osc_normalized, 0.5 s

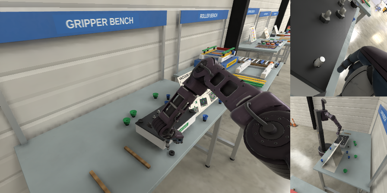R 142 -536 70, 0 -1 -100, -82 -58 1, 33, tips 12 8 104, 13 70 105, 5 37 62, -9 34 55, -18 33 50. Base. Camera 319 1 635, -8 -88 -47, -99 11 -3

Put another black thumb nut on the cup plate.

[-0.009, 0.012, -0.311, 0.008, -0.013, 0.000, 0.46, -0.003, 0.052, 0.001, 0.000, -0.055, 0.000, 0.000, 0.000, 0.000, 0.000, 0.000, 0.000, 0.000, 0.000, 0.000, 0.000, 0.000, 0.000]
